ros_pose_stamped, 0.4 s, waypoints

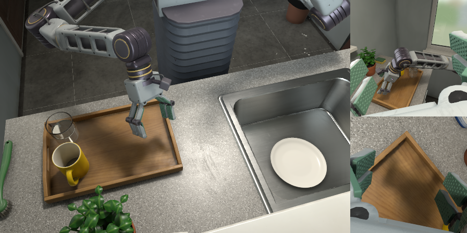R 611 -297 1036, 53 7 -85, 48 -85 23, 98. L 370 -74 1376, 37 -93 -7, -88 -37 31, 112. Camera 1037 -338 1708, -54 13 -83, 25 97 -1
right_pose: {position: {x: 0.6113, y: -0.2973, z: 1.0362}, orientation: {x: 0.921, y: 0.274, z: 0.274, w: 0.045}}
right_gripper: {position: 0.0982}
left_pose: {position: {x: 0.3701, y: -0.0742, z: 1.3760}, orientation: {x: 0.663, y: -0.311, z: 0.496, w: 0.467}}
left_gripper: {position: 0.1120}

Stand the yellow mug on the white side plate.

right_pose: {position: {x: 0.6033, y: -0.4493, z: 1.0523}, orientation: {x: 0.956, y: 0.052, z: 0.286, w: 0.035}}
left_pose: {position: {x: 0.3701, y: -0.0743, z: 1.3760}, orientation: {x: 0.663, y: -0.311, z: 0.496, w: 0.467}}
